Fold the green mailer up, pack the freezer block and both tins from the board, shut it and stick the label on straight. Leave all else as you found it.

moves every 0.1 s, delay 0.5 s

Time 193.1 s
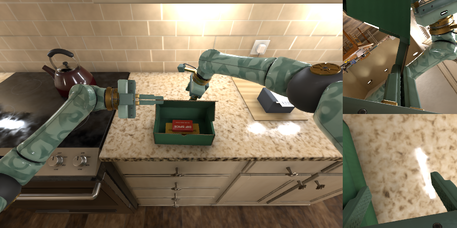C546 R516609379471593524511479597090e568541305 L490575336598512513503417556002e398592272 E500546

L500508499527499498500
L500509500528500498500
L501508501527500499500e524513492
L501508503527499499500e524511495
L501508504527499498500
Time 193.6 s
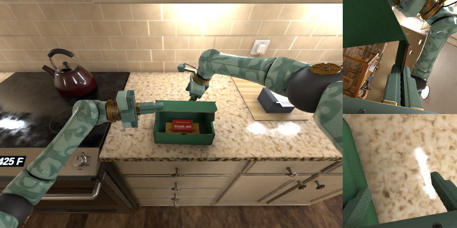C546 R516609379471593524511479597090e568541305 L490580335599503516501400510002e405601264 E500546

L501507504526499498500
L500506504524499499500
L500504502515499499500
L500500500504499499500
L500496498491500499500
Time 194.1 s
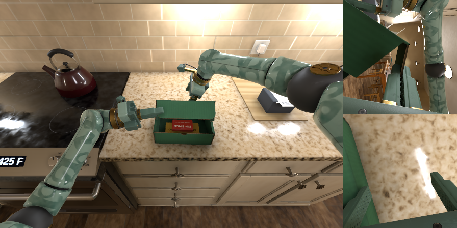C546 R516609379471593524511478597090e568541305 L490586336599491514498411455002e416608260 E500546

L500492496481500500500
L500491495477500500500
L500492494477501500500
L500491495477501500500
L500491497477501500500e485493504
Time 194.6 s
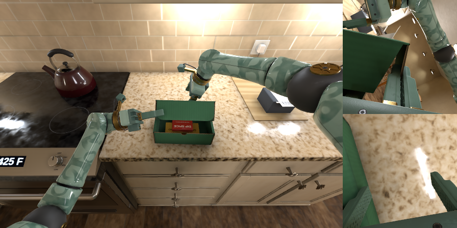C546 R516609379471593524511479597089e568541305 L490588337598488512498421438002e419608261 E500546

L500490497477501500500e486491506
L500491498478500501533e485490507
L500494498487500500500
hold
hold
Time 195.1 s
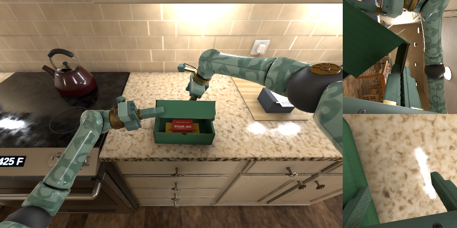C546 R516609379471593524511479597090e568541305 L490583335598496517499402479002e410605261 E500546

L497500499500501500500
L483498497497501500500
L470496495496501501500
L474491495501506506500
L485484498507513511503
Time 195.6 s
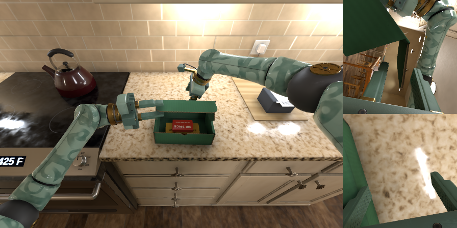C546 R516609379471593524511479597090e568541305 L490580334598501517500400505035e406602263 E500546

L495480501513519515500
L500478502517522517505
L502480502518522518500
L505484502517522518505
L511492503517522518500
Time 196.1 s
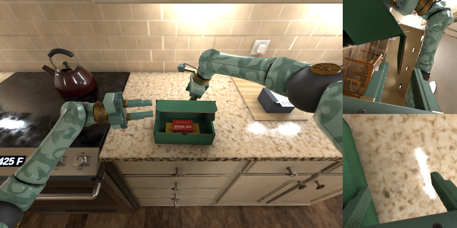C546 R516609379471593524511478597090e568541306 L480577333599507511507400505035e397595267 E500546

L518500503518522518504
L521504503518522518500
L521505503518521518505
L521506504518521518500
L521506505518522518504
